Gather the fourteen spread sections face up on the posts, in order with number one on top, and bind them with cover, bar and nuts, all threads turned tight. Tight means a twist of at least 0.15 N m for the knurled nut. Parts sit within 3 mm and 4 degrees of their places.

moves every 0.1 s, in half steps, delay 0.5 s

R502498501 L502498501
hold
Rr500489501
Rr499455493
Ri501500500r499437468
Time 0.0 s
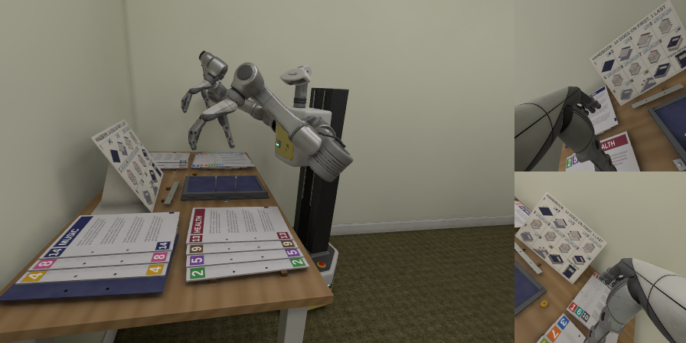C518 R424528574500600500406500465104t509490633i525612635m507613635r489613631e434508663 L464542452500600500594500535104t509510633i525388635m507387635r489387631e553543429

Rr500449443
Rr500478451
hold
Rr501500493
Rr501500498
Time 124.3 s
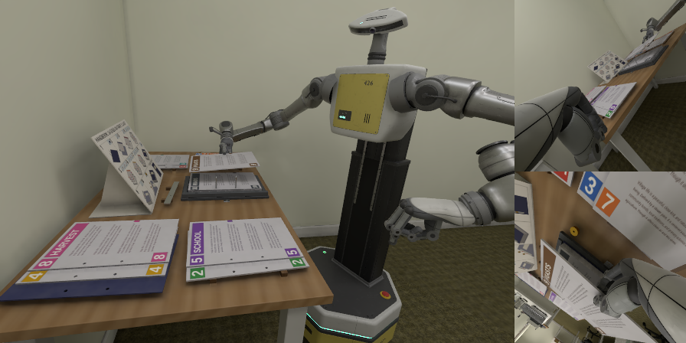C518 R461576553520489403497599488000t519552631i525568634m507566634r489547560e532542638 L579574373464593511588538471000t522453587i519449634m506453580r489457572e694511390

Rt503529482
Rt503529482
Rt503529482
Rt502529482
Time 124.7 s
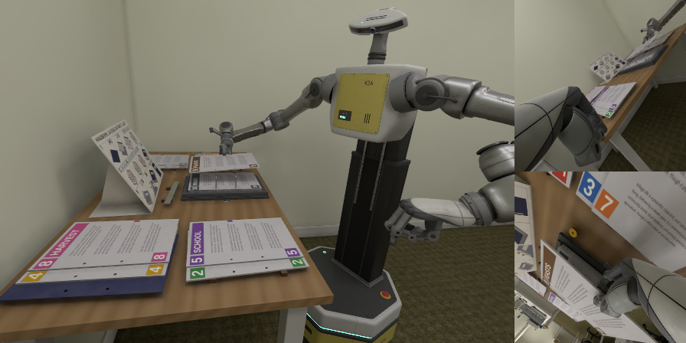C518 R461577553520489403496599488000t519552631i525568634m507566634r489547560e533543638 L579574373464593512588538471000t522453587i519449634m506453580r489457572e694512390

Rt502529482
Rt502529482
R503496500t502529482 L503500500
Rt502529482
Rt502529482
Rt502529482
Rt502529482
Rt502529482
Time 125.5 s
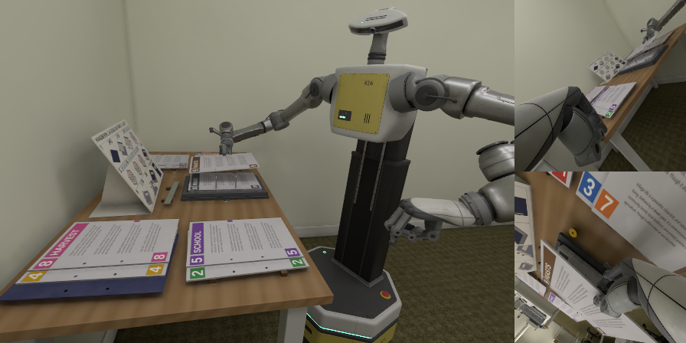C518 R461577553520489403496599488000t519552631i525568634m507566634r489547560e533542638 L579574373464593511588538471000t522453587i519449634m506453580r489457572e694512390

R503496492499500502500t502529482
R506494482502500507500t502529482
R507494475507500511500t502529482
R508494473507500511500t502529482
R508494481504500508500t502529482
Rt502529482
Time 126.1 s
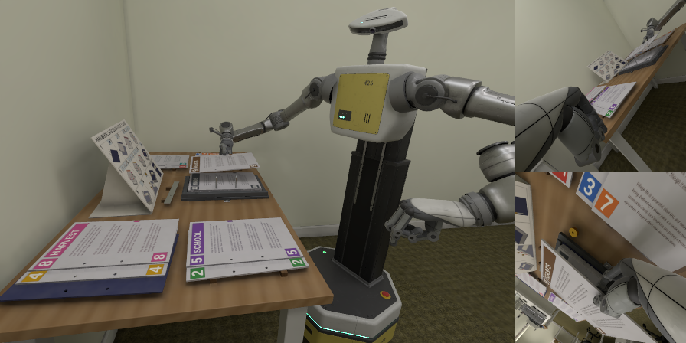C518 R461576552520489403496599488000t519552631i525568634m507566634r489547560e533542638 L579574373464593512588538471000t522453587i519449634m506453580r489457572e694512390

Rt502529482
R502498501499500502500t502529482
Rt502529482
Rt502529482
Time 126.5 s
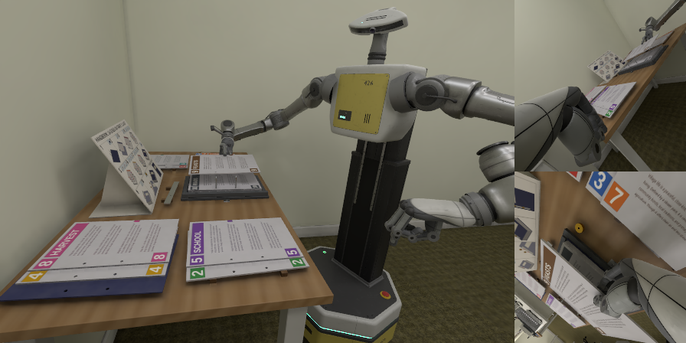C518 R463576547521495402489599493000t519552631i525568634m507566634r489547560e532542639 L579574373464593512588538471000t522453587i519449634m506453580r489457572e694512390

Rt502529482
Rt502529482
Rt502529482
Rt502529482
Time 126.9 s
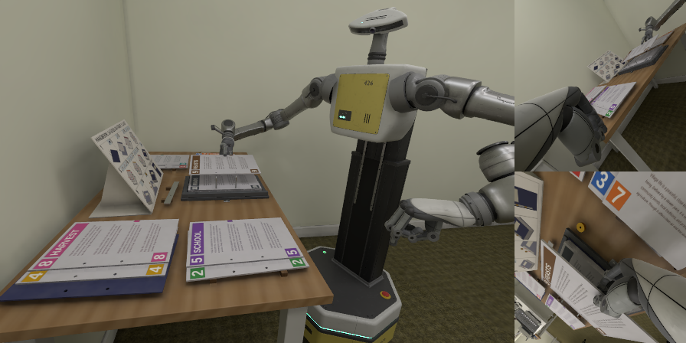C518 R463576546520496402488599493000t519552631i525568634m507566634r489547560e532541639 L579574373464593511588538471000t522453587i519449634m506453580r489457572e694512390

Rt502529482
R503492492t502529482
R507484475500502500500t502529482
R509482466t502529482
R509488466t502529482
R508496473t502529482
R507504478t502529482
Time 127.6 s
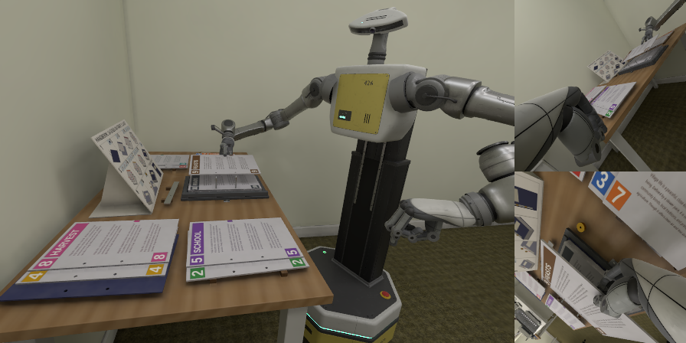C518 R463576546520496402488599493000t519552631i525568634m507566634r489547560e532541639 L579574373464593512588538471000t522453587i519449634m506453580r489457572e694512390

R505510484t502529482
R503516492t502529482
R503514500t502529482
R502506501t502529482
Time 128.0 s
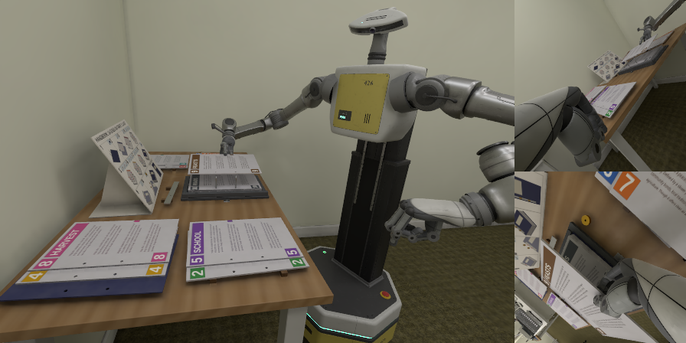C518 R464573540520497402488599494000t519552631i525568634m507566634r489547560e531541638 L579574373464593512588538471000t522453587i519449634m506453580r489457572e694512390

R502500501t502529482
Rt502529482
Rt502529482
R502498501t502529482
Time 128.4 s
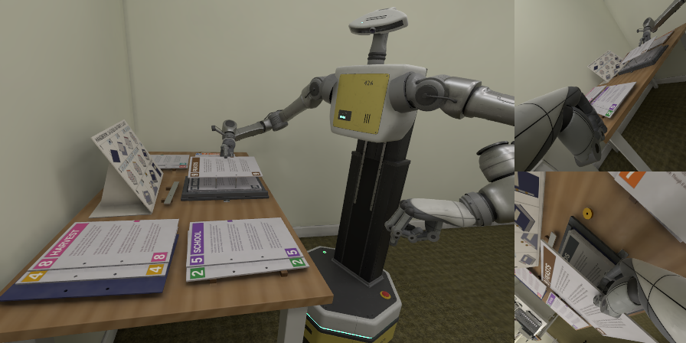C518 R465576536520496402488599494000t519552631i525568634m507566634r489547560e530543636 L579574373464593512588538471000t522453587i519449634m506453580r489457572e694512390

Rt502529483
Rt502529483
Rt502529482
Rt502529482
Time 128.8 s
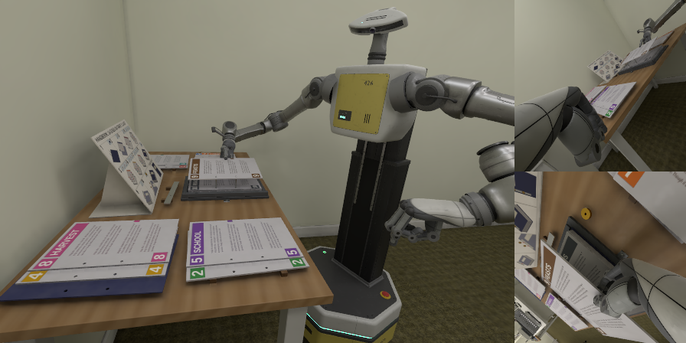C518 R465577536520496402488599494000t519552631i525568634m507566634r489547560e530544636 L579574373464593512588538471000t522453587i519449634m506453580r489457572e694512390

Rt502529482
R502502501503500500500t502529482
R500512500511502496500t502529482
R500520500516502492500t502529482m498485493
R499524502520500490500t501529482
R499524502522500492500t500515493i499492498m500492497
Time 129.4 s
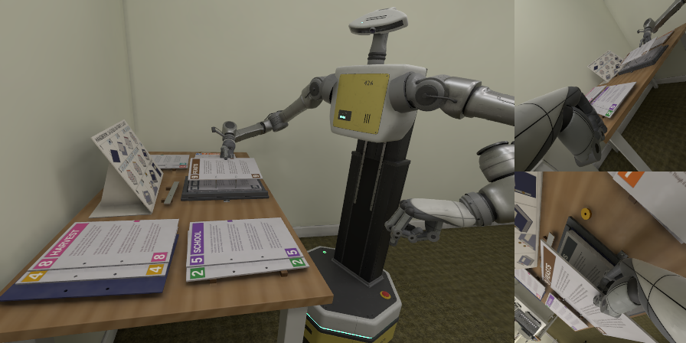C518 R465577536520496402488599494000t519552631i525568634m507566634r489547560e530544636 L579574373464593512588538471000t522453587i519449634m506453580r489457572e694512390

R500522500523500493500t500499500i500499500m501500500
R500514500524500496500i500501500m501500500
R502502501524500501500t500499500m500500499
R503498502525500504500i500502500
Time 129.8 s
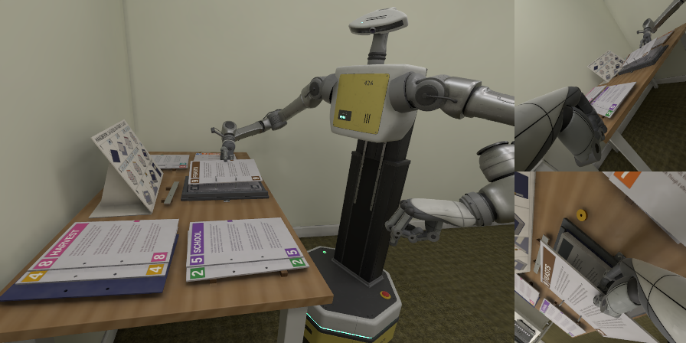C518 R465580536519503402491600501000t519552631i525568634m507566634r489547560e528541636 L579574373464593512588538471000t522453587i519449634m506453580r489457572e694512390

R500496503525500504500t500500499m500501499
R500496503526500505500t499495500i500505500m500504500
R502496501526500505500t498488502m500505500r500498505
R502498501525500504500t497485503i500505501m500505501
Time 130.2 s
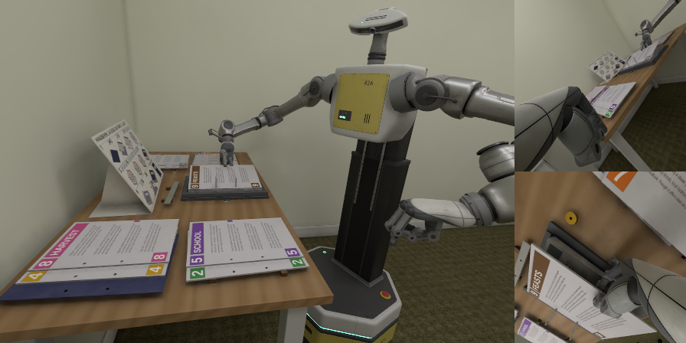C518 R464586536519519404496598518002t519550632i525568634m507567635r489547560e521535635 L579574373464593511588538471000t522453587i519449634m506453580r489457572e694512390

R500500503525498504500t498488502m500505501r500499506
R500502503526498505500t499492501i501500501r500499506
R500500503526500505500m499501500r500499505
R500500503525500504500r500499504
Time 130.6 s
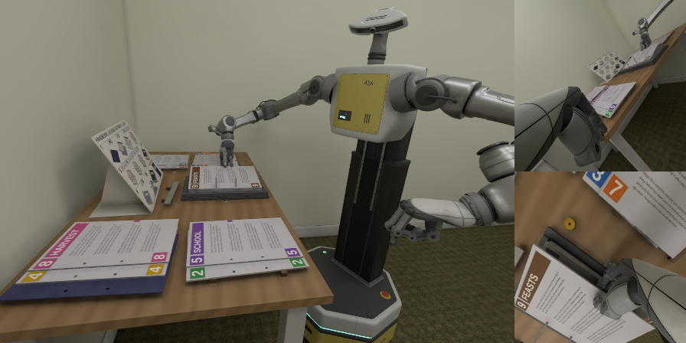C518 R464586536518537409493593536006t519549631i525571634m507570634r489547560e515527635 L579574373464593511588538471000t522453587i519449634m506453580r489457572e694512390

R499500504520500503500
R499500507518500504500m500498500
R500500510516500502500t500499500
R500496513513500503500
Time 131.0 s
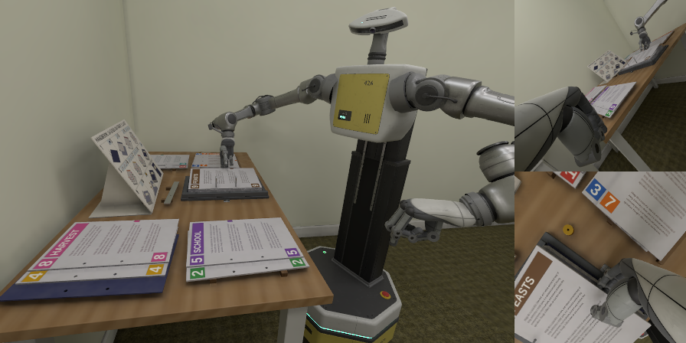C518 R464587537517554418490584553026t516534634i525576635m507576635r489545568e509521632 L579574373464593511588538471000t522453587i519449634m506453580r489457572e694512390

R499490514512500501500i499498499
R499476514512500501500m500498499
R500454513512498501500i500499500m500498500
R501436498509500502500m500498500
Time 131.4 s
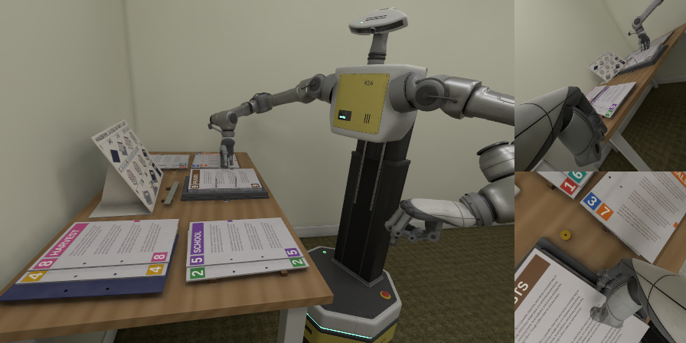C518 R464588538515566426488575565028t515532634i526575636m506576635r489544571e505518629 L579574373464593512588538471000t522453587i519449634m506453580r489457572e694512390

R505428474503504500500i500498500m500498500
R508438458500506500500m500497500
R510460452498506499500i500497500
R507480462498504499500
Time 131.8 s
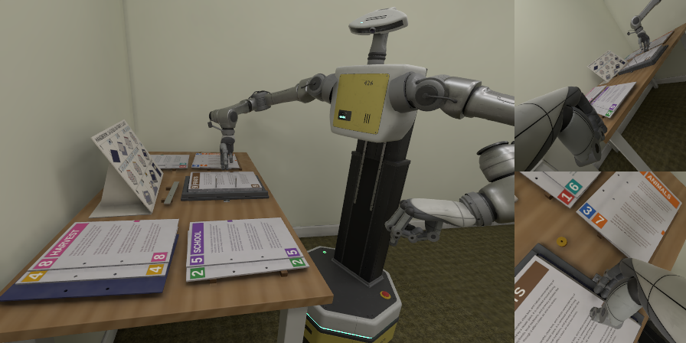C518 R463587541514573433487568572027t515531634i525574635m506575636r489544571e503515628 L579574373464593511588538471000t522453587i519449634m506453580r489457572e695512390

R504494482
hold
hold
hold
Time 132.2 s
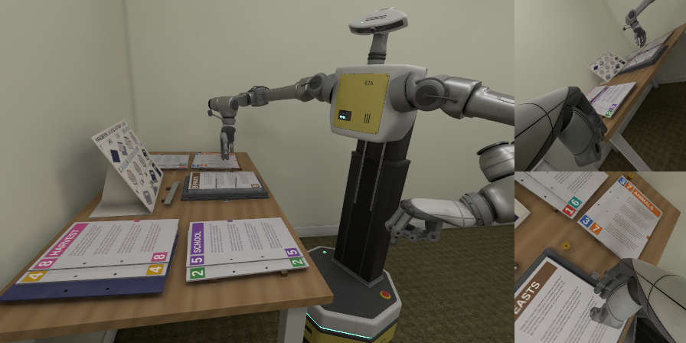C518 R464573537511576437488564576025t515531634i525572635m506571635r489544571e499509626 L579574373464593511588538471000t522453587i519449634m506453580r489457572e695512390

hold
hold
R502498501
hold
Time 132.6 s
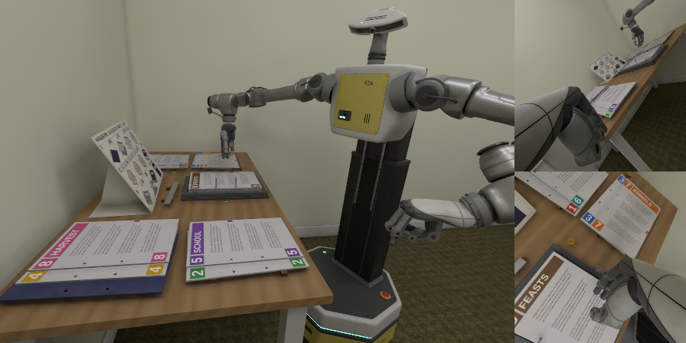C518 R465571532510576436490565576023t515531634i526570635m506570635r489544571e497511622 L579574373464593512588538471000t522453587i519449634m506453580r489457572e695512390

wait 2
B504504496
B512509488
B521516478
L499504494501500498500 B530522470
B537527463
B543531457
